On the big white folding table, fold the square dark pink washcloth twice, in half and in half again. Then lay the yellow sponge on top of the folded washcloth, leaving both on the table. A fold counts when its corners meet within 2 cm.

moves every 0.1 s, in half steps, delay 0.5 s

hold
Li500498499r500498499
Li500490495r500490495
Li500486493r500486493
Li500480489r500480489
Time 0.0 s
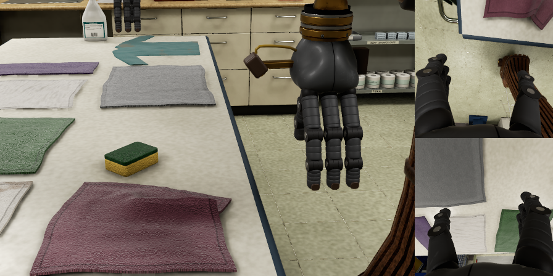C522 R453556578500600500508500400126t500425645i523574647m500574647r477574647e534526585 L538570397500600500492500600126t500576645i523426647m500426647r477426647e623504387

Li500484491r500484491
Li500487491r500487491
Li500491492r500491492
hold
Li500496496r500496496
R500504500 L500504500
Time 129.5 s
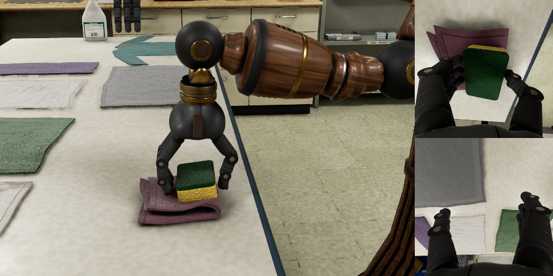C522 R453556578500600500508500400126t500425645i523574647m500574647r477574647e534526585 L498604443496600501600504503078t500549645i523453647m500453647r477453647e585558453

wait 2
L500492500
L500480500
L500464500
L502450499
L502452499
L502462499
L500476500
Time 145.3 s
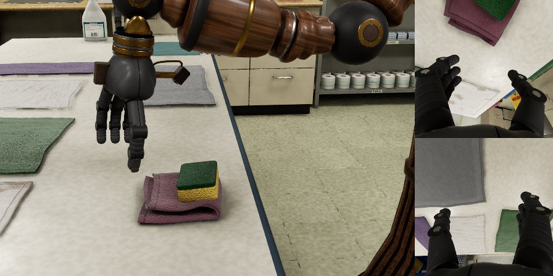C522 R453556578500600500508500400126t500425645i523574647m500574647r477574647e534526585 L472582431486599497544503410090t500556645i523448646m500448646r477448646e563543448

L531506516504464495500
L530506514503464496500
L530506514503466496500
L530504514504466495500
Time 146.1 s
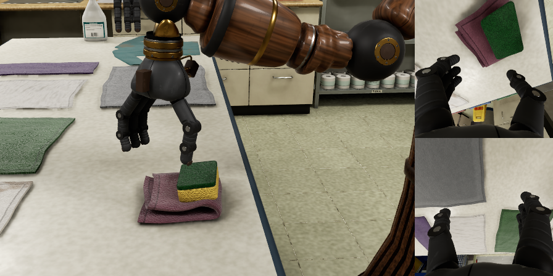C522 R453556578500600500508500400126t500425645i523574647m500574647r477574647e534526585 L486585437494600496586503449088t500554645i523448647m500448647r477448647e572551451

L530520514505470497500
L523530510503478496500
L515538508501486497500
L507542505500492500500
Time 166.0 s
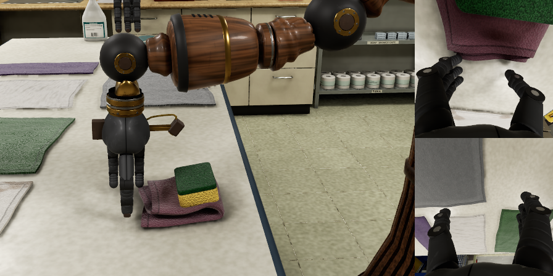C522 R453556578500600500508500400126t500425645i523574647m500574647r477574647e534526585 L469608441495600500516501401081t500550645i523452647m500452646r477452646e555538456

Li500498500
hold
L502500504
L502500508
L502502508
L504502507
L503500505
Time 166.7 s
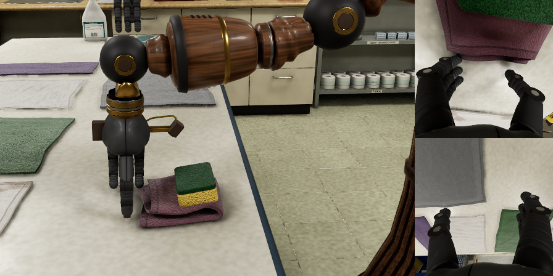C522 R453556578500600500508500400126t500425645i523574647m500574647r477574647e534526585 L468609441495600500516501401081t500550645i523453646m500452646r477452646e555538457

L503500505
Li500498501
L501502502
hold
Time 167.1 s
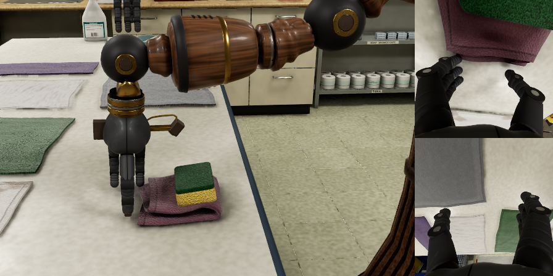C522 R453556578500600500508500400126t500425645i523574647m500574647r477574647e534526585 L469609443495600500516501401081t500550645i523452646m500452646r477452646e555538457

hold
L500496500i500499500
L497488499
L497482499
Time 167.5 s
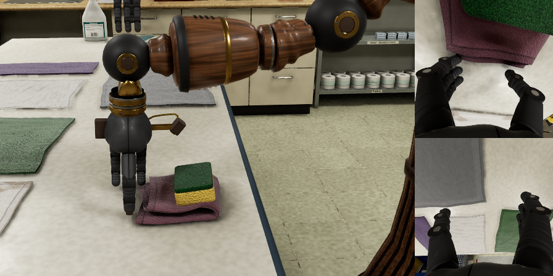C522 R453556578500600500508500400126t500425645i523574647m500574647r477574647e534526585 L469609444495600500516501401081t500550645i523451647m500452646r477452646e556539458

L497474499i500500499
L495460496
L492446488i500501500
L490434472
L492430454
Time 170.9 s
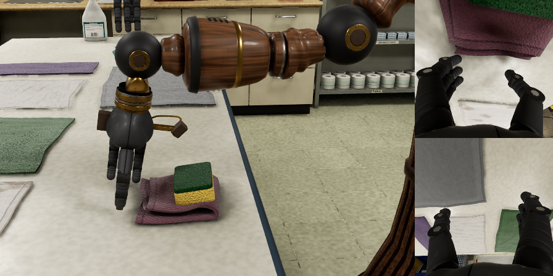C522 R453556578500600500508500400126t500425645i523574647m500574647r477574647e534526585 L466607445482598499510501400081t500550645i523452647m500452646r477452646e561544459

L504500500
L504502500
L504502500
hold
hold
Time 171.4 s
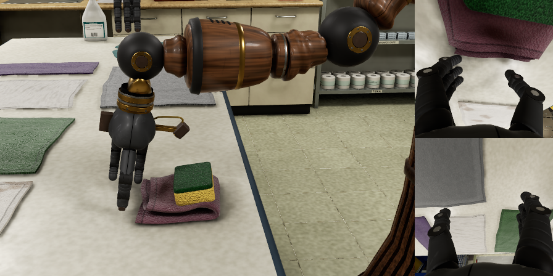C522 R453556578500600500508500400126t500425645i523574647m500574647r477574647e534526585 L467608445482598499510501401081t500550645i523452647m500452646r477452646e562545459

L500498500
hold
L495498498
L488498499
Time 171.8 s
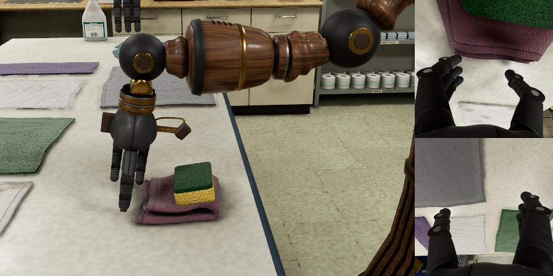C522 R453556578500600500508500400126t500425645i523574647m500574647r477574647e534526585 L468608445482598499510501401081t500550645i523452647m500452646r477452646e563546459

L483494498
L483490498
L484468495
L489448488
L493430470
L497422454
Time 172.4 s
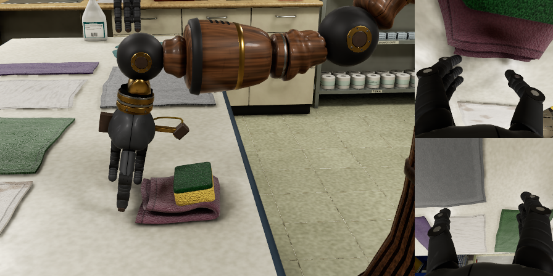C522 R453556578500600500508500400126t500425645i523574647m500574647r477574647e534526585 L466608445482598499510501401081t500550645i523452647m500452646r477452646e561545459

L500422444
L501428441
L501446454
L501466472
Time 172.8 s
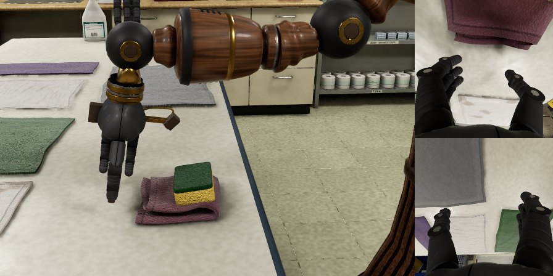C522 R453556578500600500508500400126t500425645i523574647m500574647r477574647e534526585 L463600443482598499510501401081t500550645i523452647m500452646r477452646e558541456

L502482486
L501492497
hold
hold
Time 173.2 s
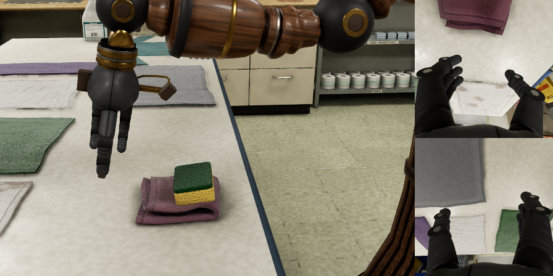C522 R453556578500600500508500400126t500425645i523574647m500574647r477574647e534526585 L462585432482598499510501401081t500550645i523452647m500452646r477452646e557537450

L504502503500494500500t500504500i500496500m500496500r500496500
L507502510502486499500t500505500i500495500m500495500r500495500
L511504517503478496500
L515506519503472496500
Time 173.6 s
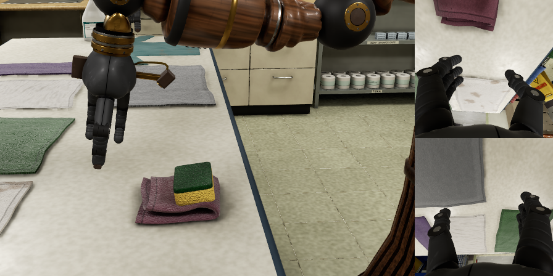C522 R453556578500600500508500400126t500425645i523574647m500574647r477574647e534526585 L463580428482598499510501400081t500550645i523452647m500452646r477452646e556536447

L518508522503468496500
L519508524504466498500
L517508525504464498500
L517506525503464496500
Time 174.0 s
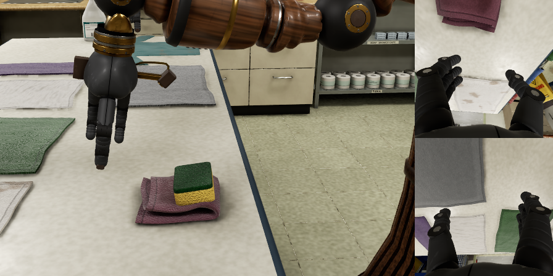C522 R453556578500600500508500400126t500425645i523574647m500574647r477574647e534526585 L463581429483598499515501401085t500552645i523449647m500449647r477449646e556537448

L517506525503466496500
L519508524503466496500
L519508524504464498500
L519508524505464497500
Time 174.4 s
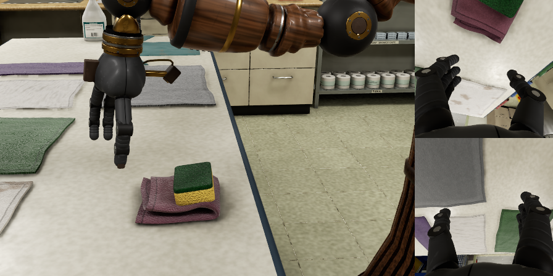C522 R453556578500600500508500400126t500425645i523574647m500574647r477574647e534526585 L467583435485599497541503409090t500555645i523447647m500447647r477447646e559541452

L516506523504466495500
L516508523503466496500
L517508525503464496500
L519508524504464498500
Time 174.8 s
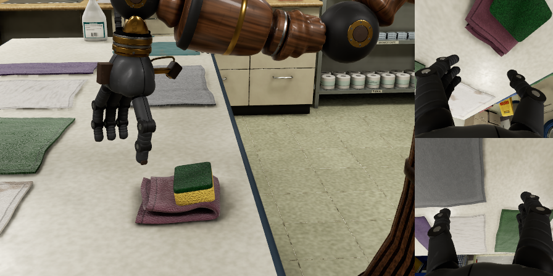C522 R453556578500600500508500400126t500425645i523574647m500574647r477574647e534526585 L471584439489599496561504421090t500555645i523447647m500447647r477447646e561543455

L519506524504466498500
L519508524504466495500
L517508525504466495500
L516508523504466498500
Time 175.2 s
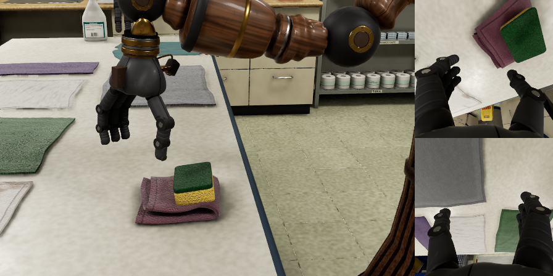C522 R453556578500600500508500400126t500425645i523574647m500574647r477574647e534526585 L474586445492600496580504440090t500555645i523447647m500447647r477447646e562545458

L518506522504464498500
L519508524503464496500
L517512525503466496500
L515518521504470498500
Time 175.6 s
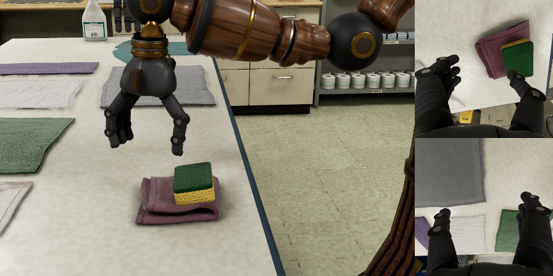C522 R453556578500600500508500400126t500425645i523574647m500574647r477574647e534526585 L479588450495600497593503464090t500555645i523447647m500447647r477447646e565548461

L512528514504476498500
L507538510504484498500
L505544504
L502544499
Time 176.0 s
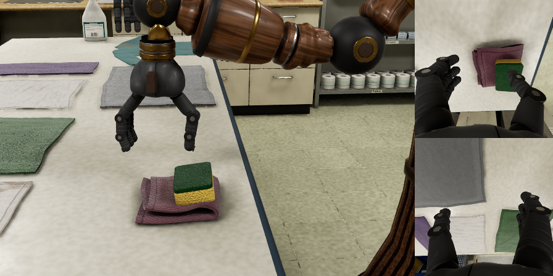C522 R453556578500600500508500400126t500425645i523574647m500574647r477574647e534526585 L482590455498600498600502490090t500555645i523447647m500447647r477447646e567550464

L499534498
L497522499
L497514499
L498512501
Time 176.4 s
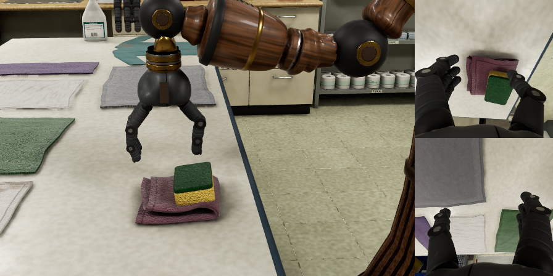C522 R453556578500600500508500400126t500425645i523574647m500574647r477574647e534526585 L485596459500600501600500509090t500555645i523447647m500447647r477447646e569552466

L497510499
L497510499
L497510499
L498508501
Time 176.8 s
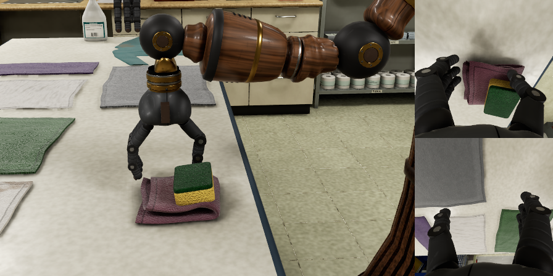C522 R453556578500600500508500400126t500425645i523574647m500574647r477574647e534526585 L485604459500600501600500509090t500555645i523447647m500447647r477447646e570552466

L498504501
hold
hold
hold
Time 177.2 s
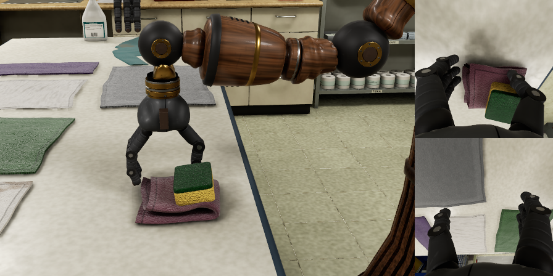C522 R453556578500600500508500400126t500425645i523574647m500574647r477574647e534526585 L484606458500600501600500509090t500555645i523447647m500447647r477447646e569552466

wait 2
L502494499
L502486499
L500476500
L500468504
L501456515
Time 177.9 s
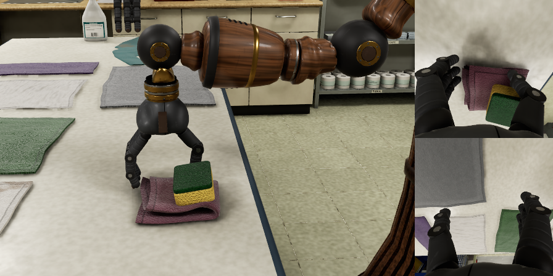C522 R453556578500600500508500400126t500425645i523574647m500574647r477574647e534526585 L483607458500600501600500509091t500555645i523447647m500447647r477447646e569552466

L500448531
L501458563
L501472589
L501480598
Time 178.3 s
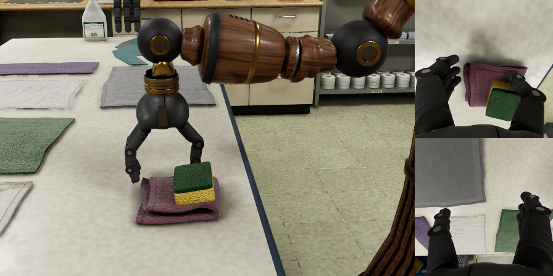C522 R453556578500600500508500400126t500425645i523574647m500574647r477574647e534526585 L484604458500600501600500509091t500555645i523447647m500447647r477447646e569552466

L500480592
L500486570
L500490543
L501496520
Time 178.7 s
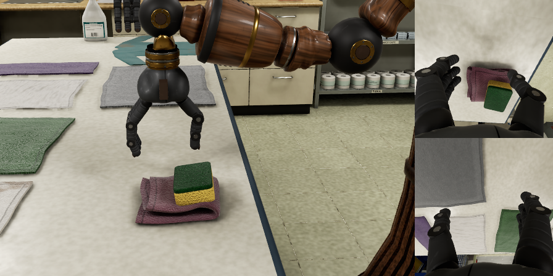C522 R453556578500600500508500400126t500425645i523574647m500574647r477574647e534526585 L484595469499600501600501509091t500555645i523447647m500447647r477447646e568552472

L500498504500500500500
hold
hold
L505508488500494500500
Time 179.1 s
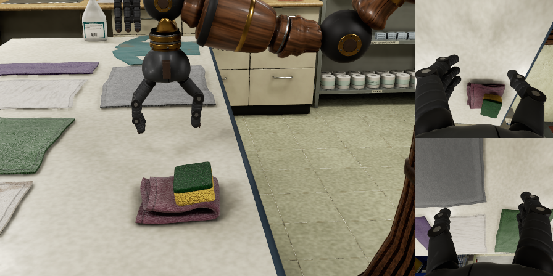C522 R453556578500600500508500400126t500425645i523574647m500574647r477574647e534526585 L484591486500600501600500509091t500555645i523447647m500447647r477447646e568550486

L510516472500488500500
L516528453500484500500
L519534441500480500500
L516538444500480500500
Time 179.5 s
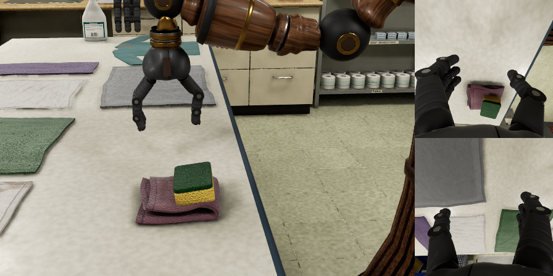C522 R453556578500600500508500400126t500425645i523574647m500574647r477574647e534526585 L483591488500600501600500509091t500555645i523447647m500447647r477447646e568550488

L513538455500484500500
L508536471500490500500
L502530486
L499524494
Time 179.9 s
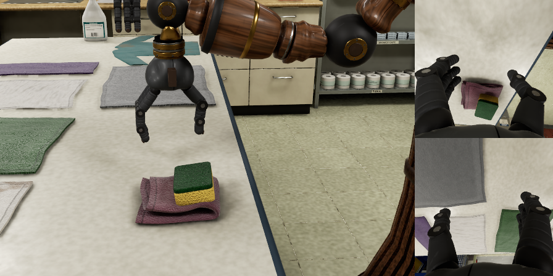C522 R453556578500600500508500400126t500425645i523574647m500574647r477574647e534526585 L486596480500600500598500519091t500555645i523447647m500447647r477447646e570552484

L498518496
L498512496
L495508496
L495506496
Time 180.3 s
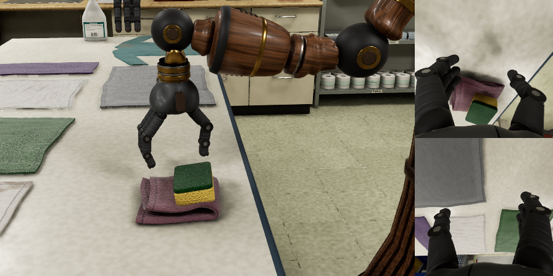C522 R453556578500600500508500400126t500425645i523574647m500574647r477574647e534526585 L488604472500600501596500529091t500555645i523447647m500447647r477447646e573555477

L496506497
L497504499
L497504499
L497502499
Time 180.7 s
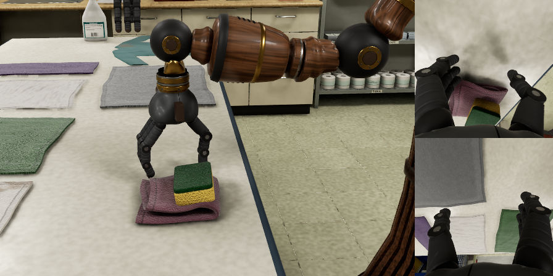C522 R453556578500600500508500400126t500425645i523574647m500574647r477574647e534526585 L487607471500600500596500529091t500555645i523447647m500447647r477447646e573555476

hold
hold
hold
L500494500
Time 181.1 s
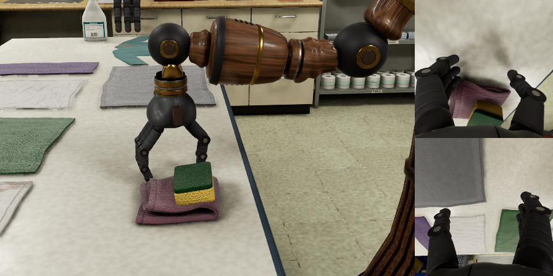C522 R453556578500600500508500400126t500425645i523574647m500574647r477574647e534526585 L487609470500600500596500529091t500555645i523447647m500447647r477447646e572554475

L501490502
L501488502
L502486504
L499478507
L497468513
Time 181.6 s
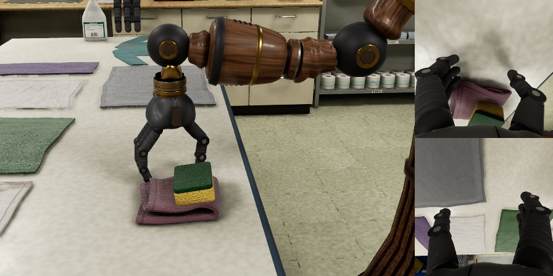C522 R453556578500600500508500400126t500425645i523574647m500574647r477574647e534526585 L486609470500600500596500529091t500555645i523447647m500447647r477447646e572554475

L498458526
L496454540
L492456554
L490462559
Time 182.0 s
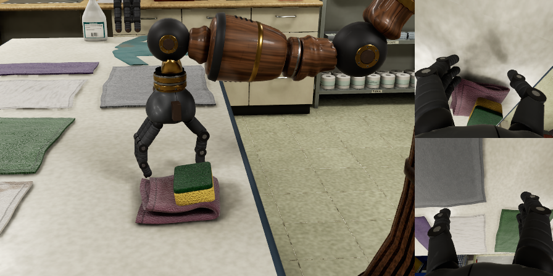C522 R453556578500600500508500400126t500425645i523574647m500574647r477574647e534526585 L486606471500600500596500529091t500555645i523447647m500447647r477447646e572554475

L492472549
L496482531
L498492514
hold
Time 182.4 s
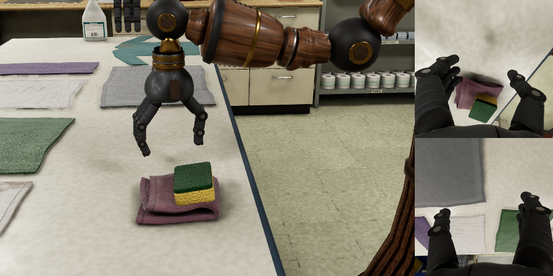C522 R453556578500600500508500400126t500425645i523574647m500574647r477574647e534526585 L485596479500600501596500529091t500555645i523447647m500447647r477447646e570552482

hold
hold
L504514491
L510530481
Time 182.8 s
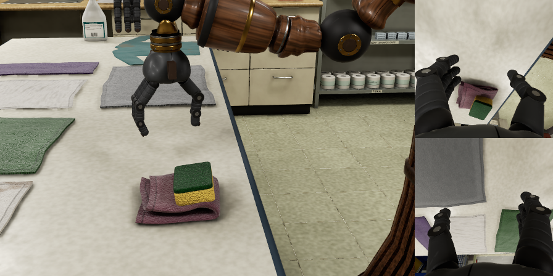C522 R453556578500600500508500400126t500425645i523574647m500574647r477574647e534526585 L484592487500600500596500529091t500555645i523447647m500447647r477447646e568550487

L514544470
L515554463
L515556463
L514550466
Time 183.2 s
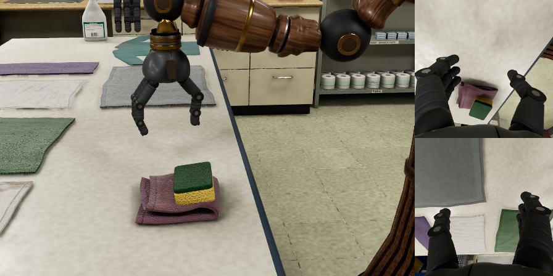C522 R453556578500600500508500400126t500425645i523574647m500574647r477574647e534526585 L483592487500600500596500529091t500555645i523447647m500447647r477447646e568550488

L508530471
L504514478
L504504482
L503500485
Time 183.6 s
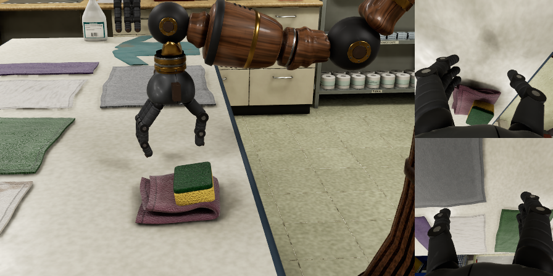C522 R453556578500600500508500400126t500425645i523574647m500574647r477574647e534526585 L486603480500600500596500529091t500555645i523447647m500447647r477447646e571553483

L503498487
L502496490
L501492493
L500488496
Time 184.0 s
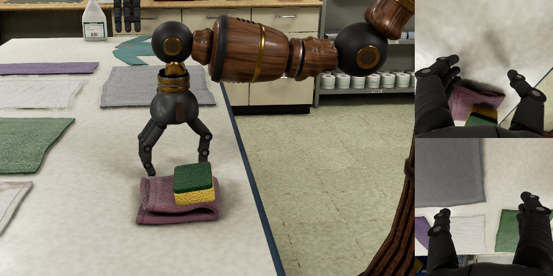C522 R453556578500600500508500400126t500425645i523574647m500574647r477574647e534526585 L488609474500600500596500529091t500555645i523447647m500447647r477447646e573555478

L499486498
L499486498
L499488498
L500490500
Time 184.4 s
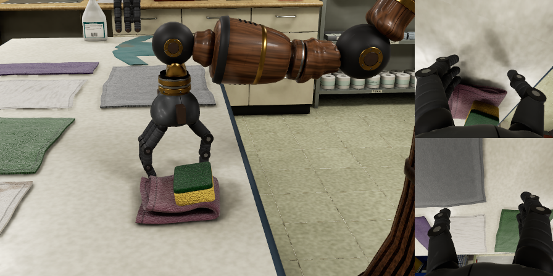C522 R453556578500600500508500400126t500425645i523574647m500574647r477574647e534526585 L488608471500600500596500529091t500555645i523447647m500447647r477447646e574555476

hold
hold
hold
L499500494
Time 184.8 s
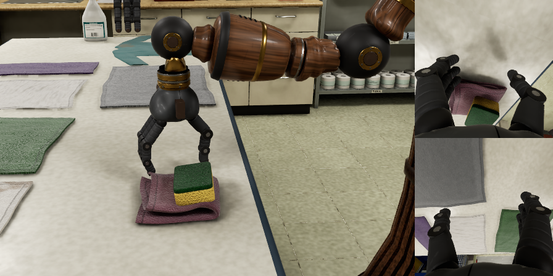C522 R453556578500600500508500400126t500425645i523574647m500574647r477574647e534526585 L488606471500600500596500529091t500555645i523447647m500447647r477447646e574555476

L499500489
L498498488
L499498489
L499500489
L498500488
